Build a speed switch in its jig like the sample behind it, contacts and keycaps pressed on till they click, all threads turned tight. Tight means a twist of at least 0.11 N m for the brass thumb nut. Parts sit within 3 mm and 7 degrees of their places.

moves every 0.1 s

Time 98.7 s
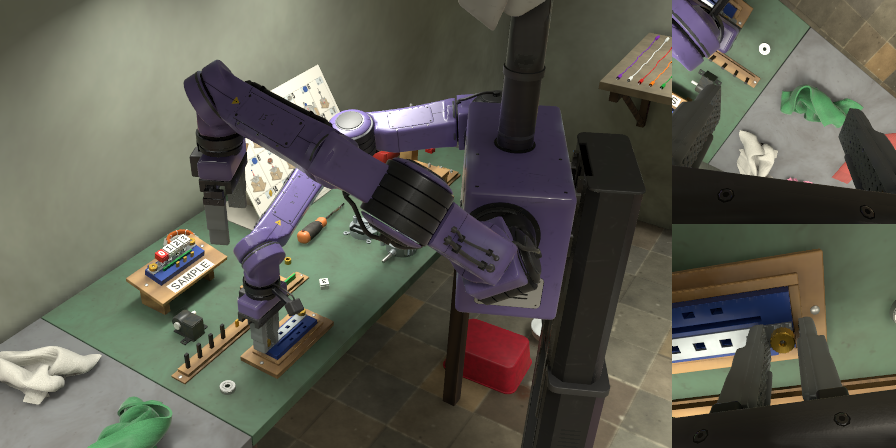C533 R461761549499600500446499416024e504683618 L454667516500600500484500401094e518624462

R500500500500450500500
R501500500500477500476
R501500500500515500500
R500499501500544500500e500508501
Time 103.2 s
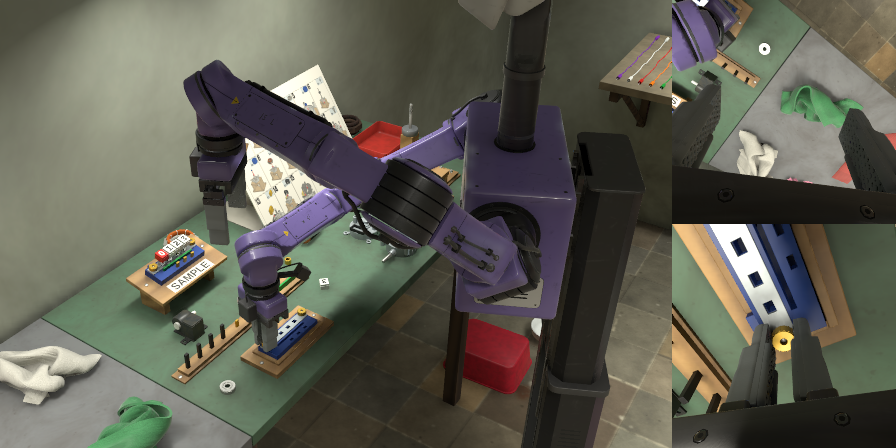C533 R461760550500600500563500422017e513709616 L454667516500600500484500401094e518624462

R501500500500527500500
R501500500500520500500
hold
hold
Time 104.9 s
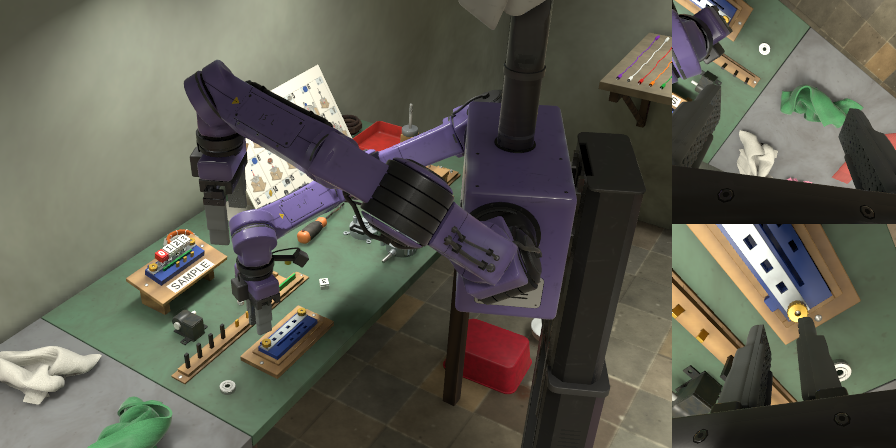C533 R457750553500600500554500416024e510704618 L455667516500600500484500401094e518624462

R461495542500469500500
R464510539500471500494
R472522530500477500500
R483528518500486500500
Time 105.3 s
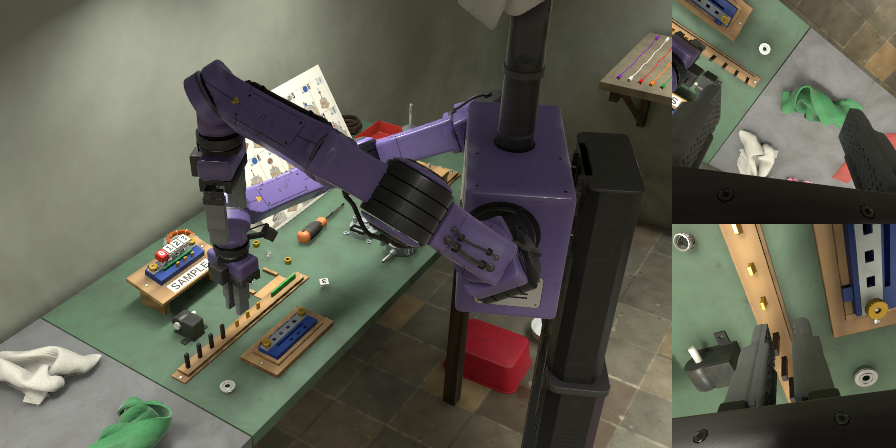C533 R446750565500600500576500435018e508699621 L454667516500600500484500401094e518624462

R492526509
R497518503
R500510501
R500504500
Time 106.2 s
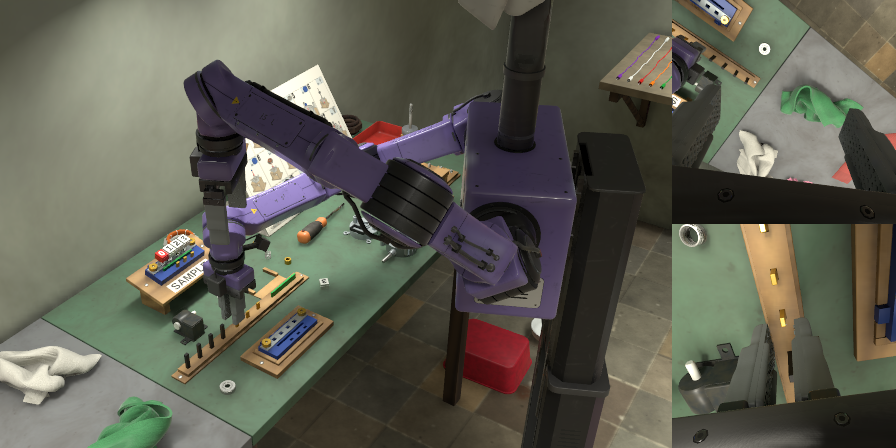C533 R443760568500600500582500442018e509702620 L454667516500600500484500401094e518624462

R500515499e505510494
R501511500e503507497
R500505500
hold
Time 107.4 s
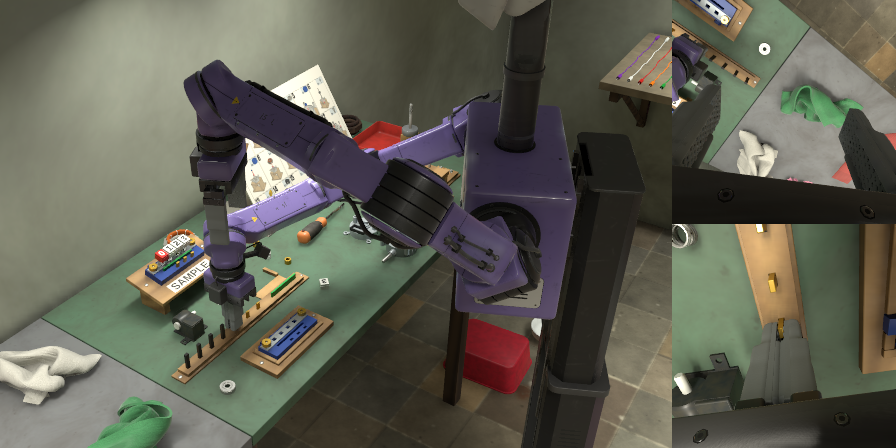C533 R443764568500600500582500443003e510704618 L454667516500600500484500401094e518624462

R500499500
R500494500
R501486500
R504472500
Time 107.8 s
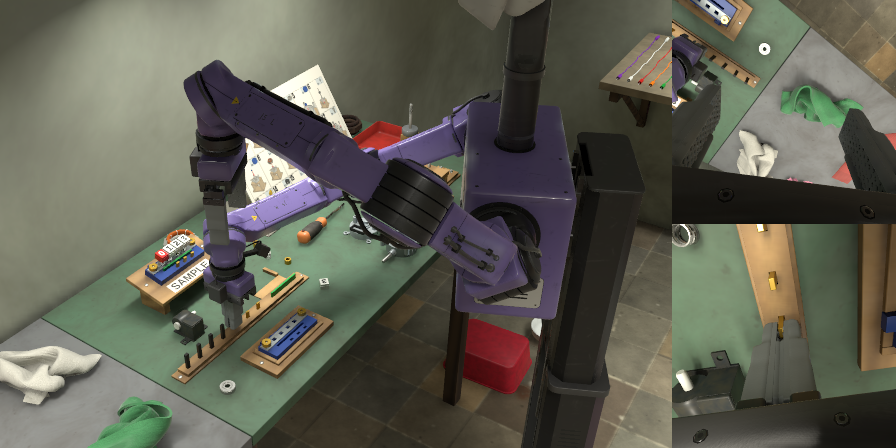C533 R443762568500600500582500443003e510704619 L454667516500600500484500401094e518624462

R509460499
R523457497
R536463495
R544476494
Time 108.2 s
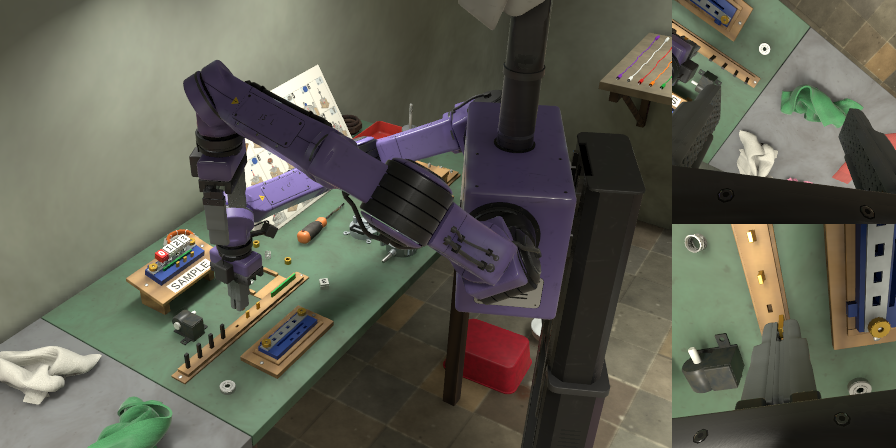C533 R449749567499600500582501443003e509700626 L454667516500600500484500401094e518624462

R542487494
R535496495
R530500496
R535504495
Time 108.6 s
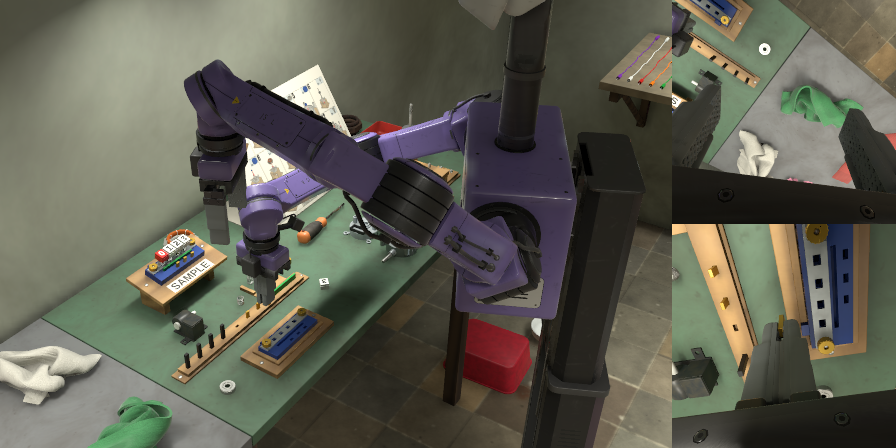C533 R462746565499600500582500443003e511702633 L455667516500600500484500401094e518624462

R543509494
R544519493
R537526494
R523528497
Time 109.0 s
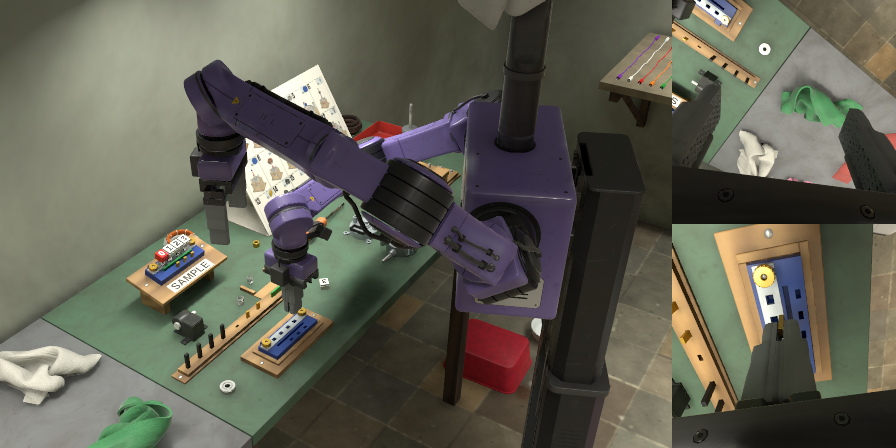C533 R474750563500600500582500443003e515708636 L455667516500600500484500401094e518624462

R511524498
R503515499
hold
hold
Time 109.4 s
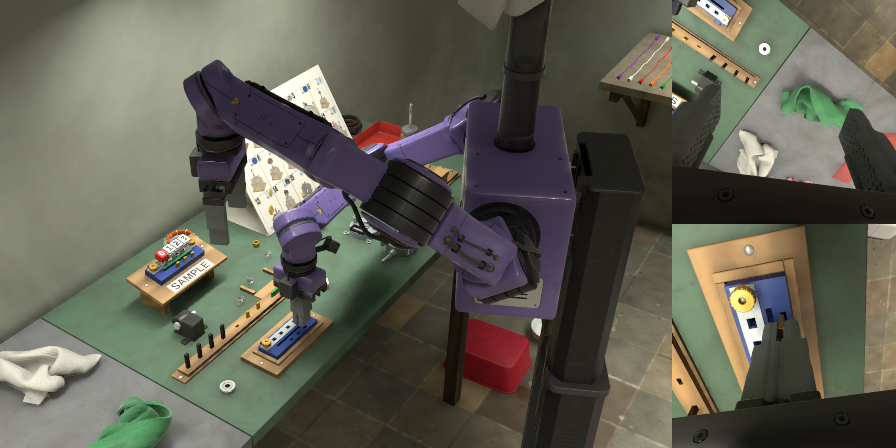C533 R478757563500600500582500443003e517711637 L454667516500600500484500401094e518624462

hold
R500499500500501500500
R500500500
R500502500
R500504500500501500500
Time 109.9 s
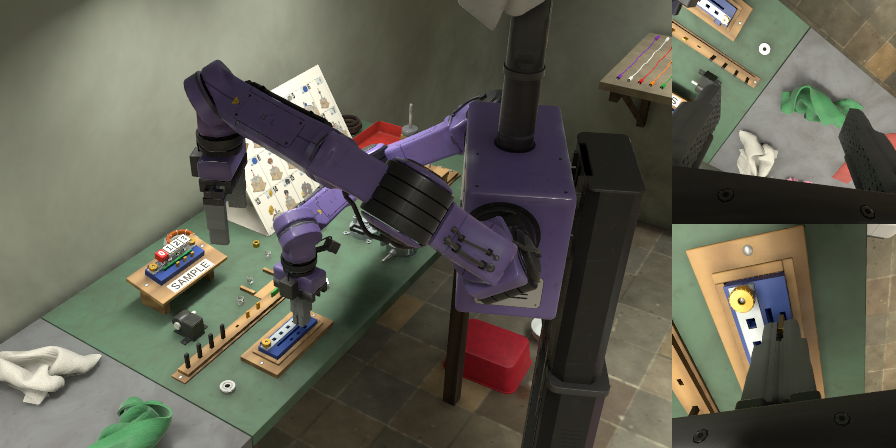C533 R478757563500600500582500442003e517712637 L454667516500600500484500401094e518624462

R500505500
R500506500
hold
hold
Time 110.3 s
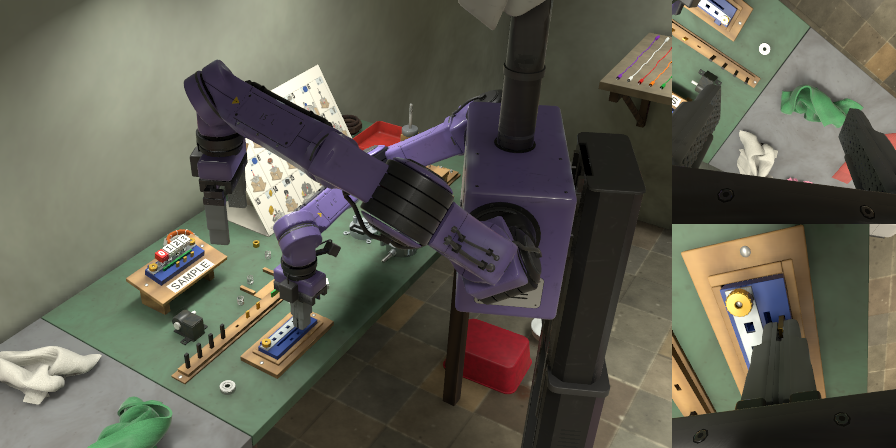C533 R478759563500600500581500442003e517713636 L454667516500600500484500401094e518624462

hold
hold
R500502500
R500503500
R500505500
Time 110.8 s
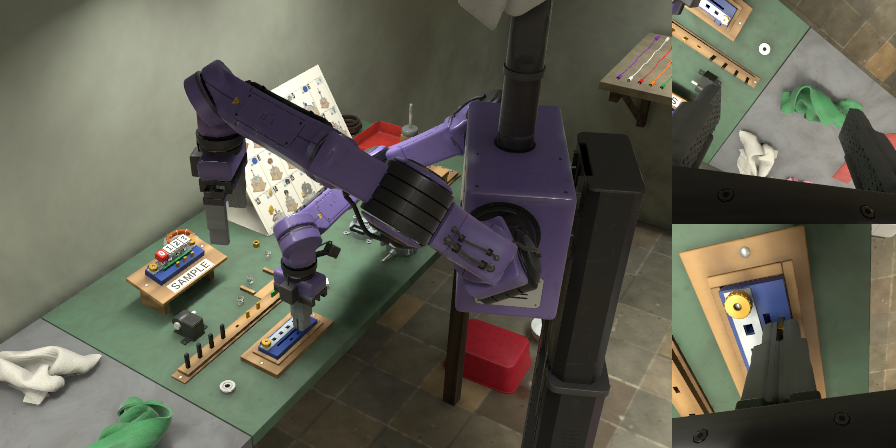C533 R478760563500600500581500442003e518713636 L454667516500600500484500401094e518624462

R501505500
hold
hold
R500500500
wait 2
R500500500500500500512
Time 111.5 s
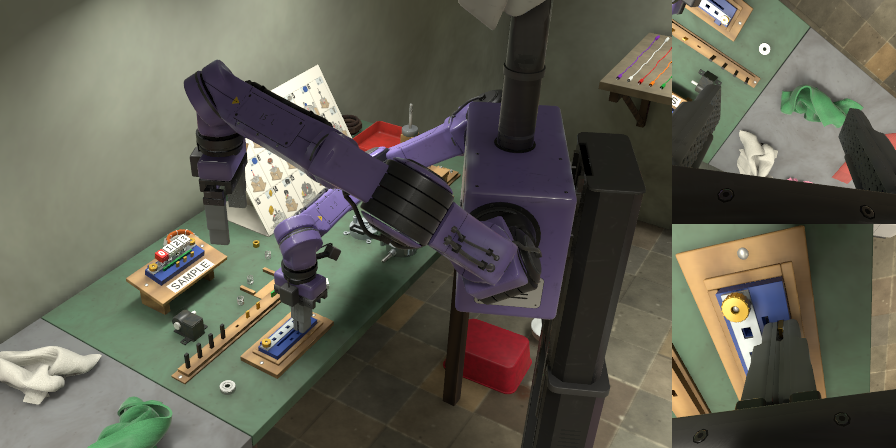C533 R478761563500600500581500442003e518713636 L454667516500600500484500401094e518624462

hold
hold
hold
R500496500
R500489500
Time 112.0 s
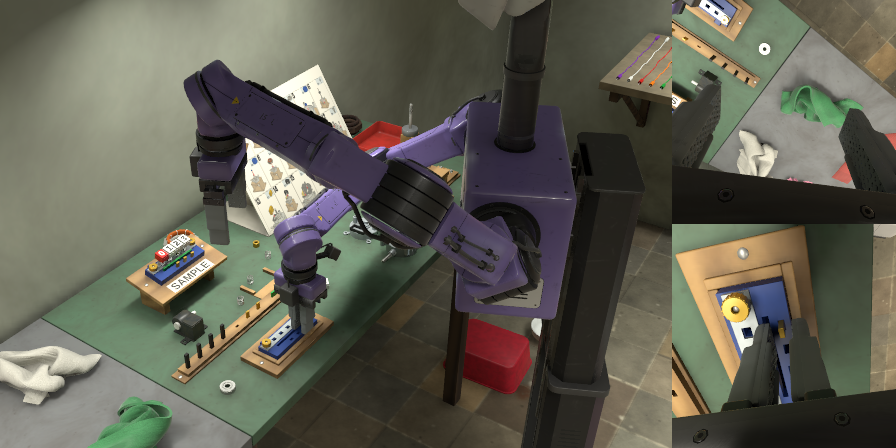C533 R478761563500600500581500442015e518713636 L454667516500600500484500401094e518624462

R496479502
R490470505
R474468511
R455474519
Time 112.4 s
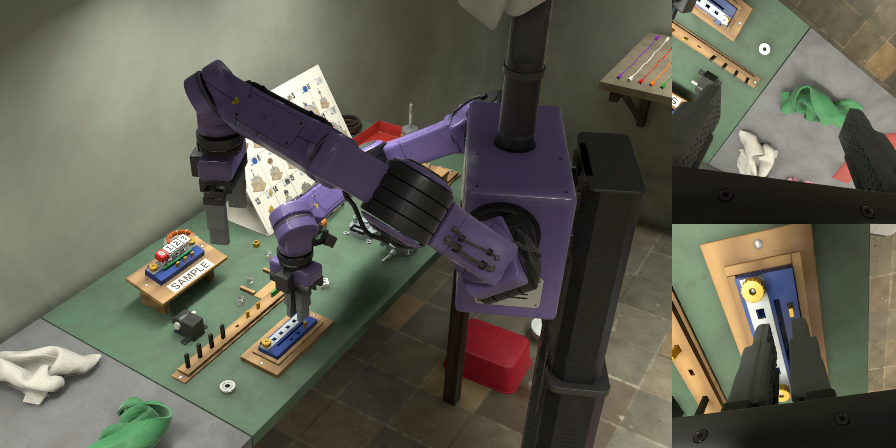C533 R475753564500600500581500442015e515709637 L455667516500600500484500401094e518624462

R440487525
R433502528
R442519525500499501503
R457534518
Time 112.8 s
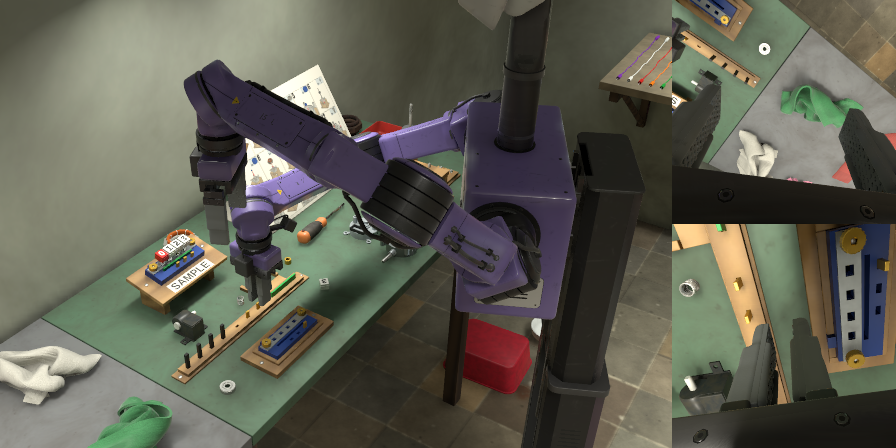C533 R454751572501600500581499442018e511703633 L454667516500600500484500401094e518624462

R476539511
R489535505500500501500
R497524502
R500513500
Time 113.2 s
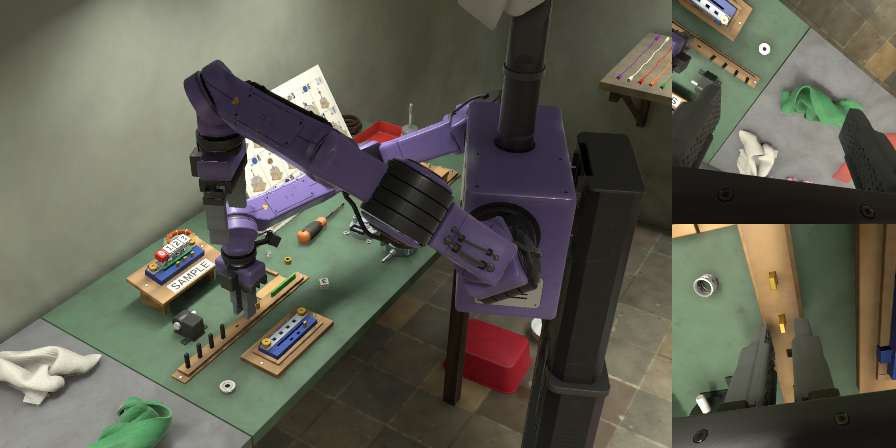C533 R448763575500600500582500442018e512706629 L454667516500600500484500401094e518624462

hold
hold
hold
R500500500500500500482
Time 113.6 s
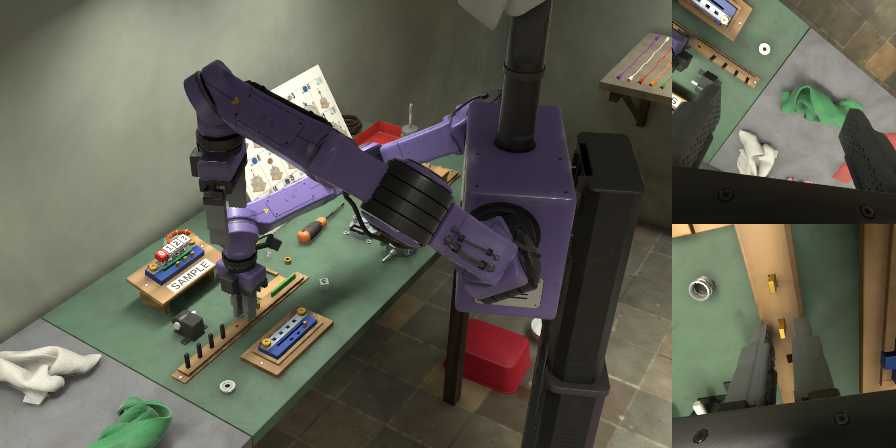C533 R448764575500600500582500442018e513707629 L454667516500600500484500401094e518624462

hold
hold
hold
R500499500
R501494500
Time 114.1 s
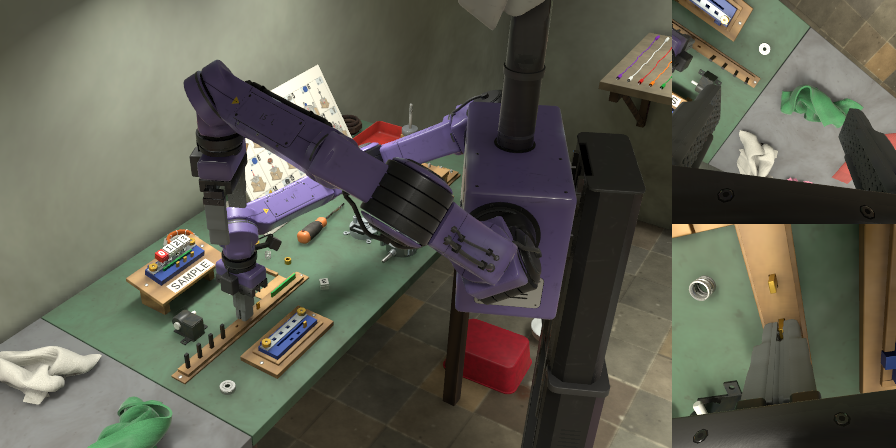C533 R448764575500600500582500442003e512707629 L454667516500600500484500401094e518624462

R501487500
R503473499
R506462497
R516458489e496488507
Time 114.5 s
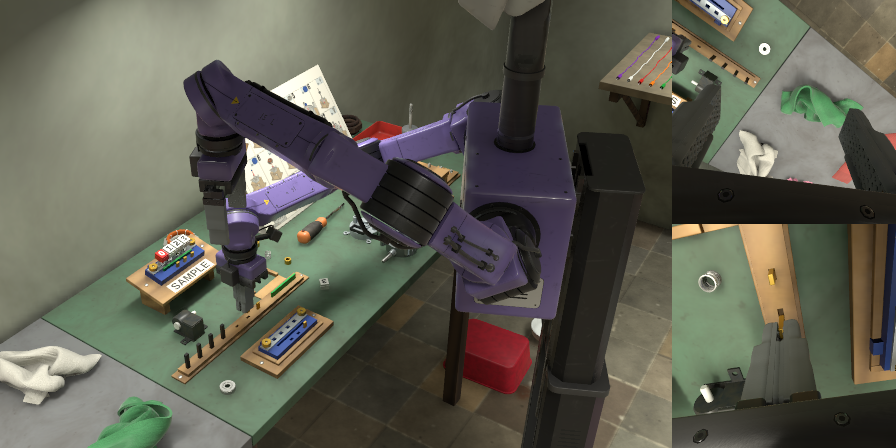C533 R448758575499600500582500442003e511704631 L454667516500600500484500401094e518624462

R527463483
R533475479
R532486480
R528495483
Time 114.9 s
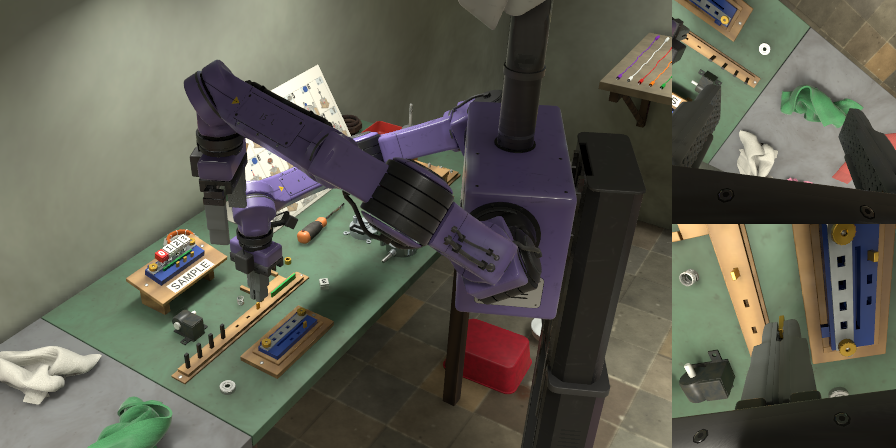C533 R458746569499600500582501442003e511702633 L455667516500600500484500401094e518624462

R524499485
R528504483
R533509479
R534519478
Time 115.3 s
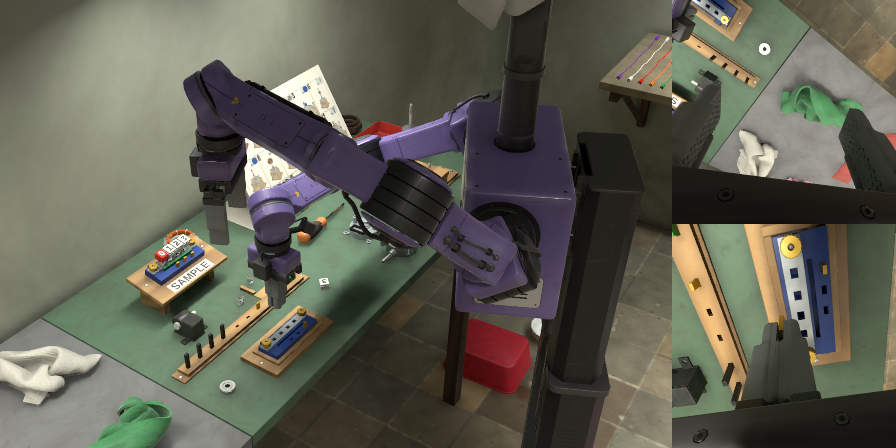C533 R468747563499600500582500442003e512705633 L454667516500600500484500401094e518624462

R528526482
R518528489
R508523495
R503514499
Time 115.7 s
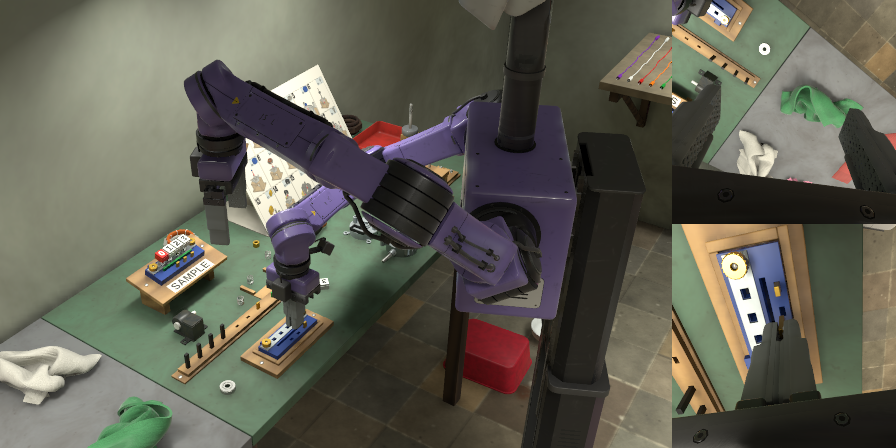C533 R475756558500600500582500442003e515711631 L454667516500600500484500401094e518624462

hold
hold
hold
R499500501
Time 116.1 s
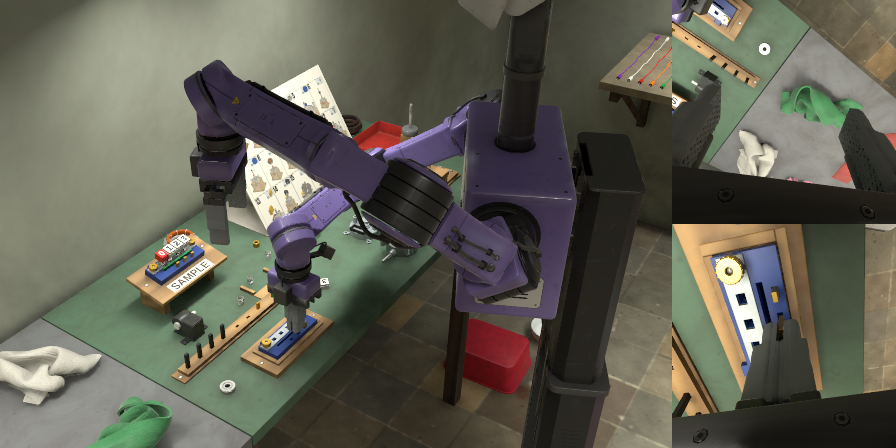C533 R475757558500600500582500442003e516711631 L454667516500600500484500401094e518624462

hold
R499502501
R500504500
R500506500
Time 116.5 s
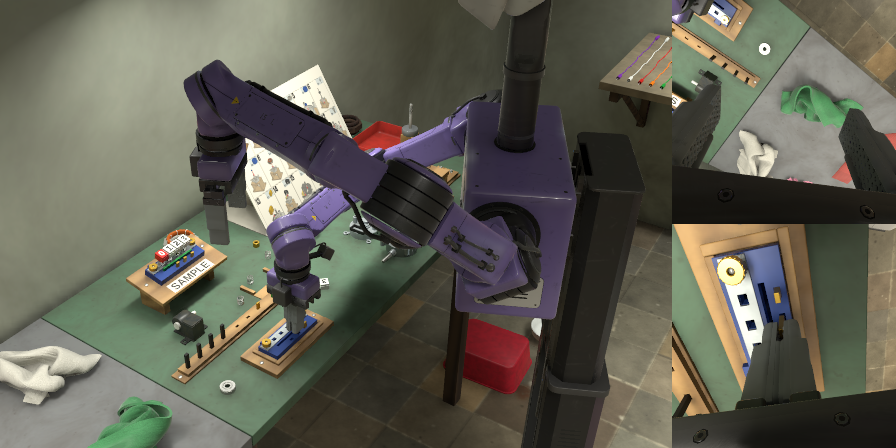C533 R475758558500600500582500442003e516712631 L454667516500600500484500401094e518624462

R500506500
hold
hold
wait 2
R500502500
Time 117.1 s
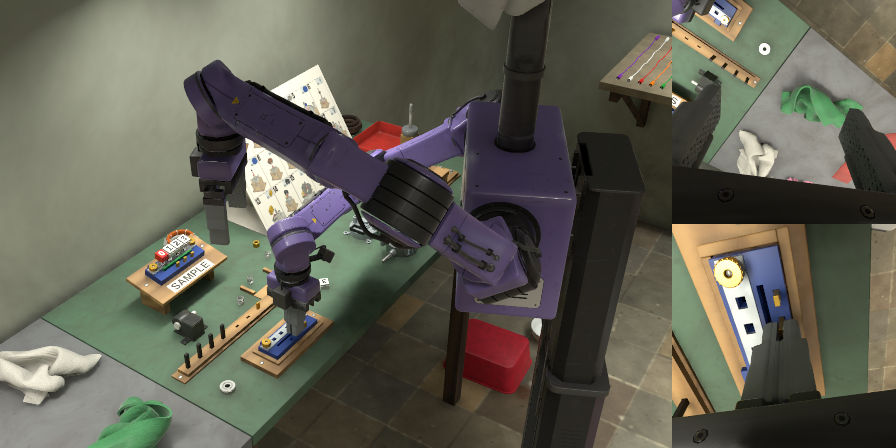C533 R475759558500600500582500442003e516712631 L454667516500600500484500401094e518624462

R500504500
R500505500
R501505500
hold
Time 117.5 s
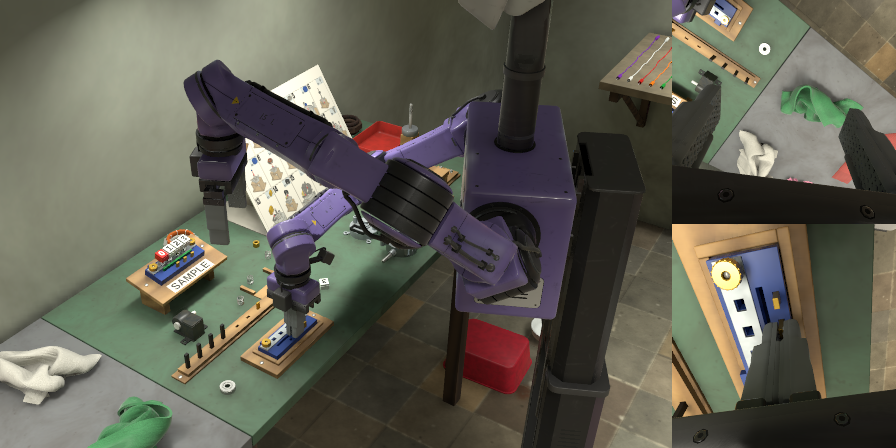C533 R475761558500600500582500442003e516713631 L454667516500600500484500401094e518624462

hold
hold
R500501500
R500501500500500499512
hold
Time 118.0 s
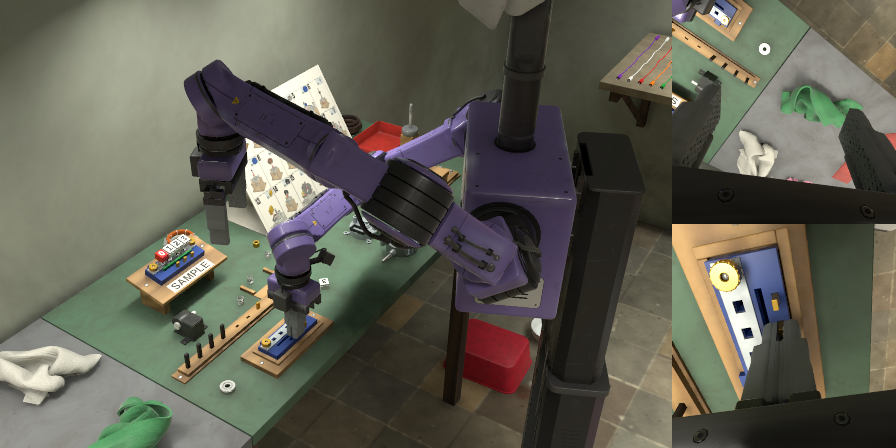C533 R475761558500600500582500442011e517713631 L455667516500600500484500401094e518624462

R500500500
hold
R500498500
R500493500
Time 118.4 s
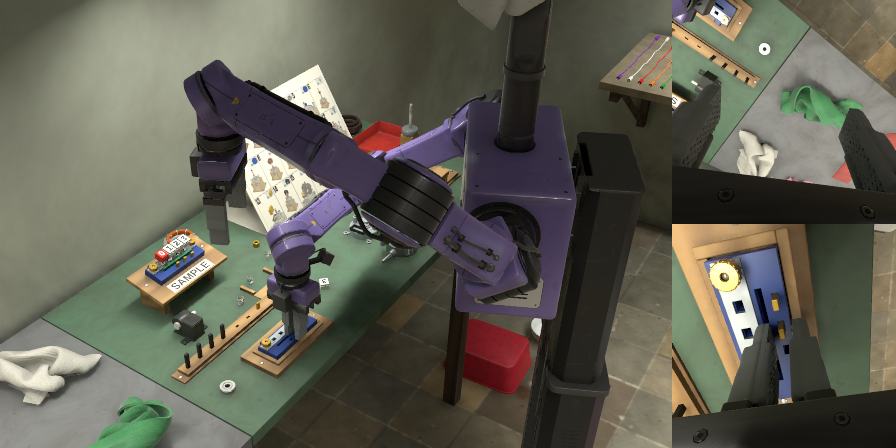C533 R475761558500600500582500442015e516713631 L454667516500600500484500401094e518624462

R499485501
R495475506
R487468514
R474470529
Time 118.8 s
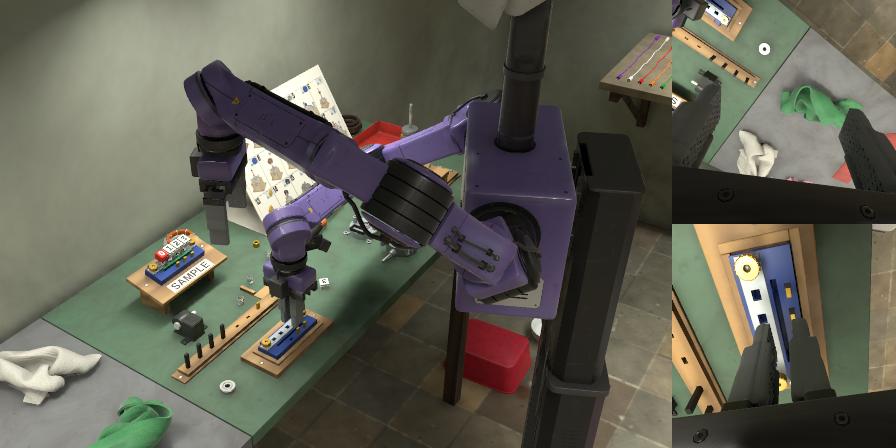C533 R474754560500600500582500442015e515709633 L454667516500600500484500401094e518624462

R461479542
R453495552
R453511551500500500503
R463527541
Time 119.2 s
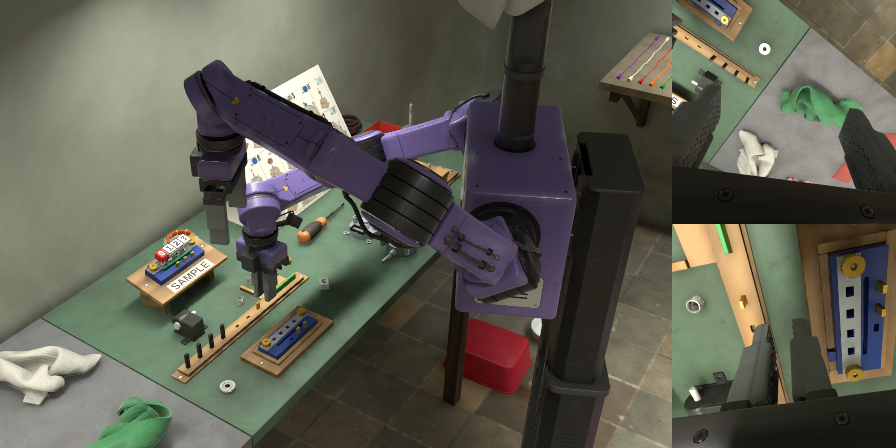C533 R458751577501600500582499442018e514704639 L454667516500600500484500401094e518624462

R475538527
R488538513
R496530504
R500517501
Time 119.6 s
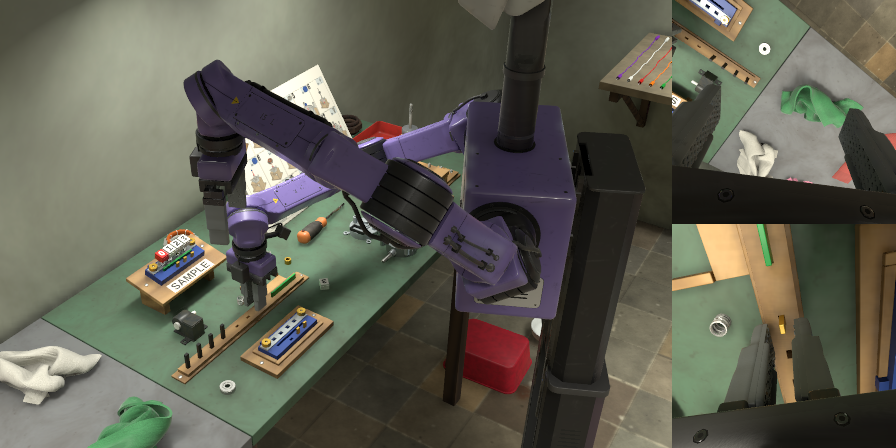C533 R453763582501600500582499442018e515708638 L454667516500600500484500401094e518624462

hold
R500502500
hold
hold
R500500500500500500482
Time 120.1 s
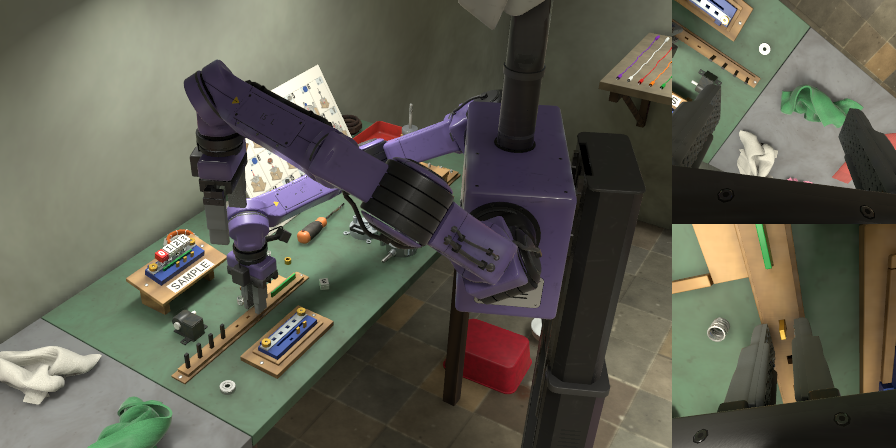C533 R453764582500600500582500442018e516709638 L454667516500600500484500401094e518624462

hold
hold
hold
R501499500
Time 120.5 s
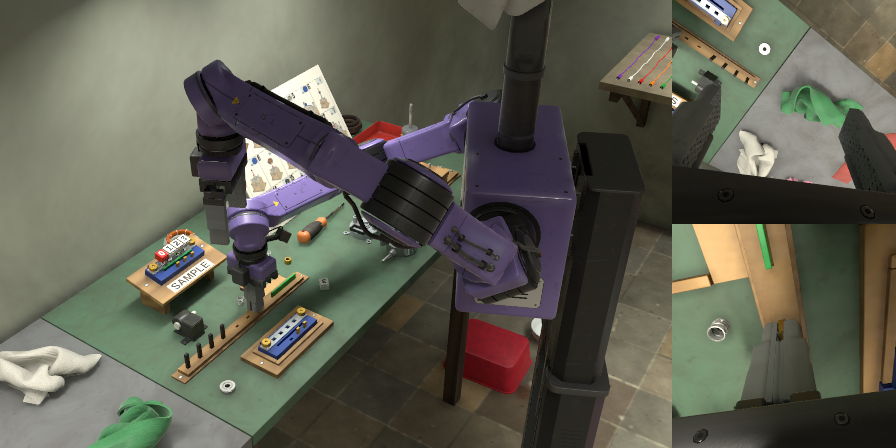C533 R453764582500600500582500442003e516709638 L454667516500600500484500401094e518624462

R500494500
R501486499
R502472497
R505461493
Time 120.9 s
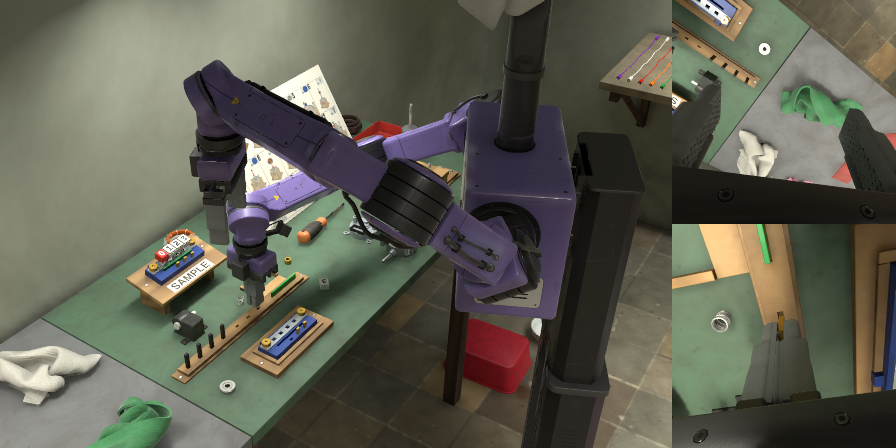C533 R453758582500600500582500442003e515707639 L454667516500600500484500401094e518624462

R512457481
R519463470
R523476464
R522487466
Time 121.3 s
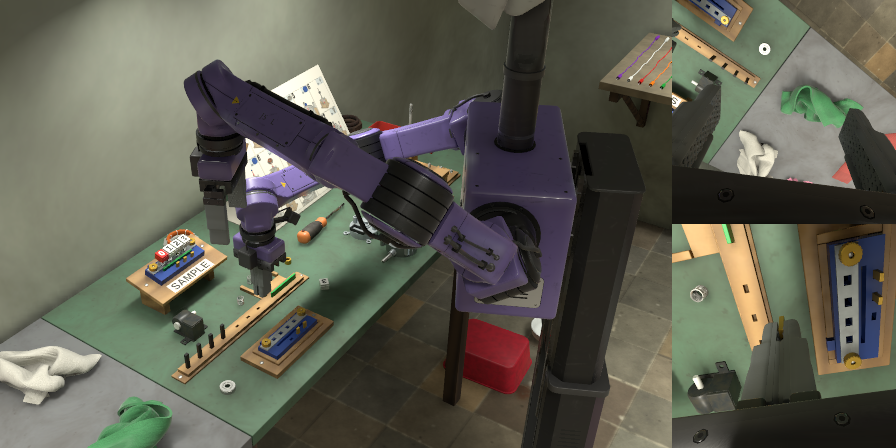C533 R459747572500600500582500442003e512702637 L455667516500600500484500401094e518624462

R519495472
R516499477
R519503473
R523508467
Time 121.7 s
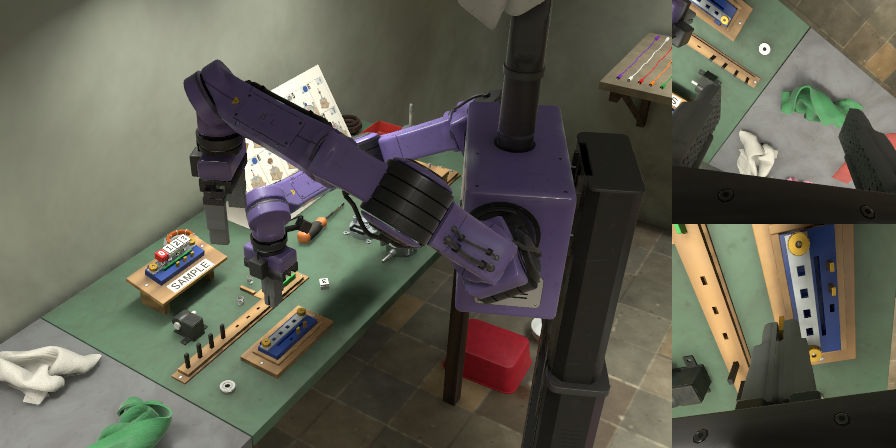C533 R465747563500600500582500442003e511703633 L454667516500600500484500401094e518624462

R523518465
R520526470
R512528481
R506524491
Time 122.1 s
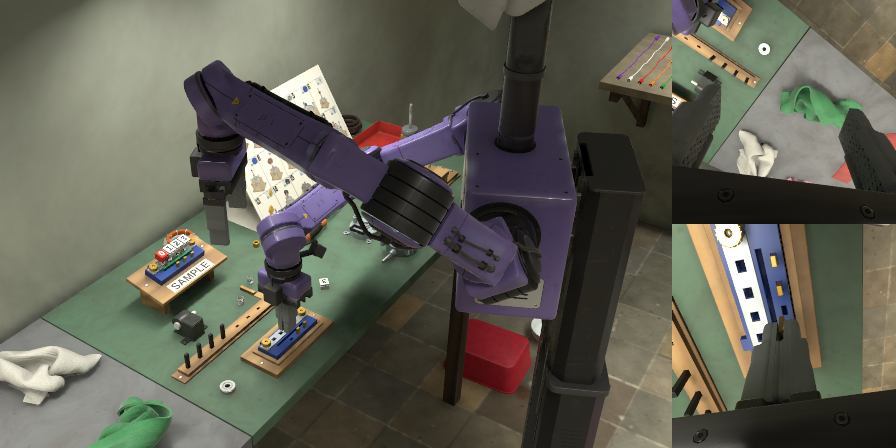C533 R471754554500600500582500442003e513708627 L455667515500600500484500401094e518624462

R502515498
hold
hold
hold
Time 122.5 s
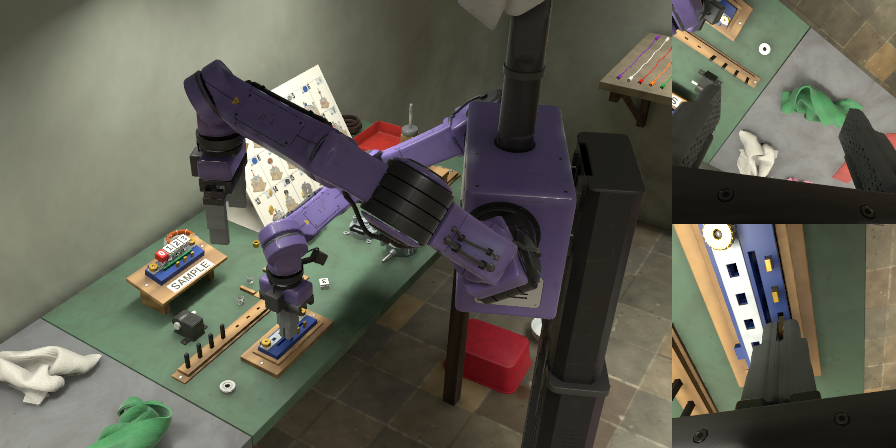C533 R472757553500600500582500442003e514710626 L454667516500600500484500401094e518624462

hold
R500500501
R500502501
R500504501
R500506500
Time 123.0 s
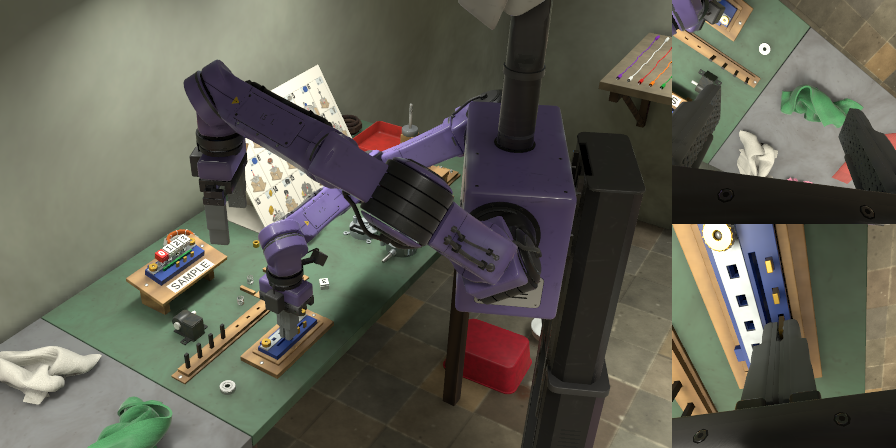C533 R472758554500600500582500442003e514710626 L454667516500600500484500401094e518624462

R500506500
hold
hold
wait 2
R500502500
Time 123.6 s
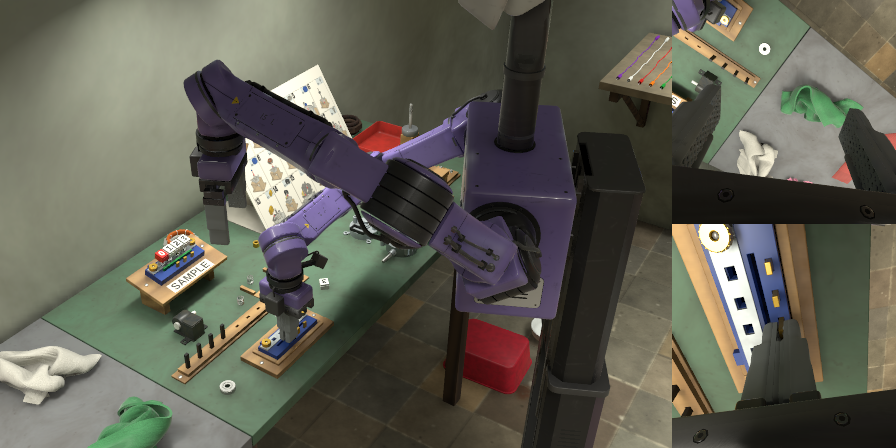C533 R472760554500600500582500442003e514711626 L454667516500600500484500401094e518624462

R500503500
R500505500
R500505500
hold
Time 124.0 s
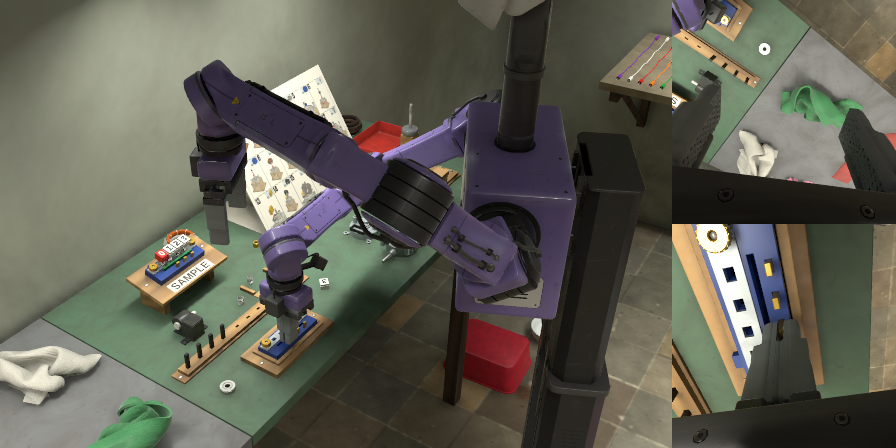C533 R472761554500600500582500442003e515711626 L454667516500600500484500401094e518624462

hold
hold
R500500500500500501512
hold
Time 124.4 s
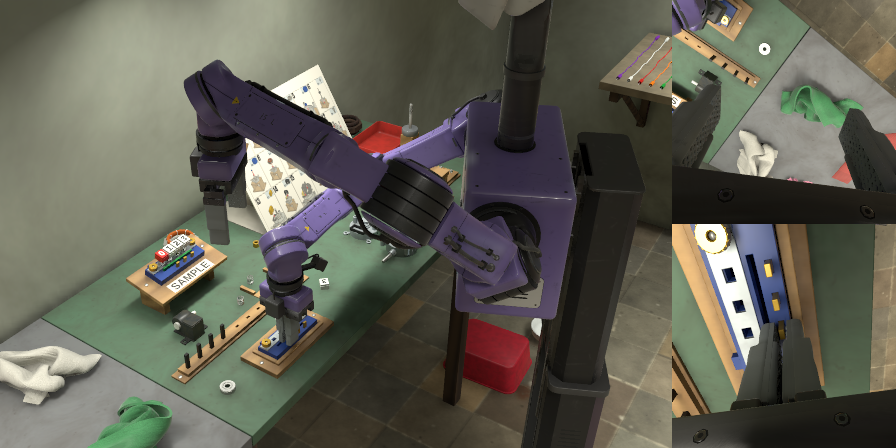C533 R472761554500600500582500442015e515711626 L454667516500600500484500401094e518624462

hold
hold
R500499500
R500495500
R500490500
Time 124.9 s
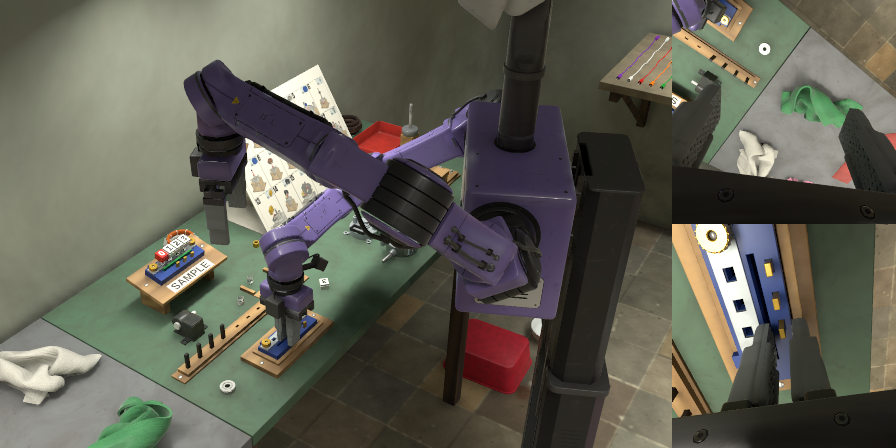C533 R472761554499600500582501442015e515711626 L454667516500600500484500401094e518624462

R501486500
R501486501
R501490502
R502495503
